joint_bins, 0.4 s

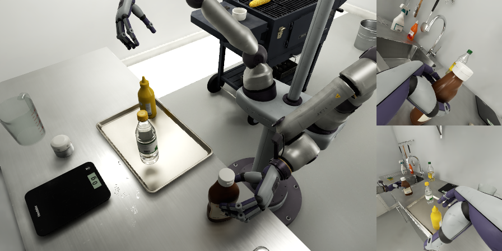R joints 37 26 46 -144 -97 144, 480 -411 277, -16 60 -79, 97 26 0, 96, tips 17 -5 137, 28 108 138, 6 107 138, -17 108 134. L joints -10 33 105 12 -30 48, 690 153 111, 62 -70 -34, -75 -66 0, 52, tips 17 -16 137, 26 -85 138, 5 -85 138, -15 -87 134. Camera 1025 349 768, -49 -49 -72, -70 72 -1

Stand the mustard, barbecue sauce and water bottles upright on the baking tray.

128 128 128 128 128 128 233 128 128 128 128 128 128 128 128 128 128 128 128 128 128 128 128 128 128 85 127 129 128 128 130 128 128 130 128 128 134 128
